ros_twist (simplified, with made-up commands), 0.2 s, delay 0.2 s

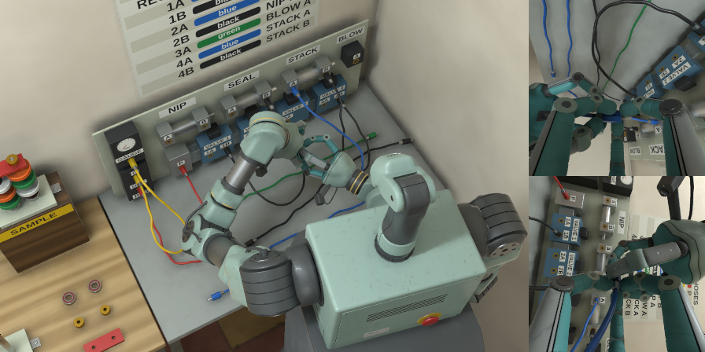R 484 18 247, 76 65 9, 16 -33 93, 12, tips 0 -15 133, 12 7 133, -12 7 133. L 498 30 235, 32 -38 -87, 44 87 -22, 11, tips 0 13 130, 12 -2 130, -14 -7 133. Base. Camera -439 353 1761, 49 -13 -86, -26 -96 -1

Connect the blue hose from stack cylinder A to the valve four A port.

right_twist: {linear: {x: 0.000, y: 0.000, z: 0.000}, angular: {x: 0.00, y: 0.00, z: 0.00}}
right_gripper: {position: 0.003}
right_thumb: {thumb_x: 0.000, thumb_y: 0.009, thumb_z: -0.009}
right_index: {index_x: -0.006, index_y: -0.002, index_z: -0.016}
right_middle: {middle_x: 0.020, middle_y: -0.010, middle_z: -0.016}
left_twist: {linear: {x: 0.000, y: 0.000, z: 0.000}, angular: {x: 0.00, y: 0.00, z: 0.00}}
left_gripper: {position: 0.000}
left_thumb: {thumb_x: 0.000, thumb_y: 0.000, thumb_z: 0.000}
left_index: {index_x: 0.000, index_y: 0.000, index_z: 0.000}
left_middle: {middle_x: 0.000, middle_y: 0.000, middle_z: 0.000}
cmd_vel: {linear: {x: 0.000, y: 0.000}, angular: {z: 0.00}}
